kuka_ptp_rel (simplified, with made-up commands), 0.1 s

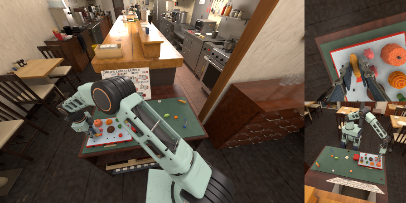R joints -54 56 19 72 -19 56 -27, 286 559 69, 0 0 -100, 97 24 0, 20. Torso joints 369. Base. Camera 1 142 707, 70 6 -71, 8 -100 0

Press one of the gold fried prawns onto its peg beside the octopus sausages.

PTP_REL {A1 -0.05, A2 0.32, A3 -0.09, A4 0.10, A5 -0.09, A6 -0.43, A7 0.08}
GRIP(1.2)
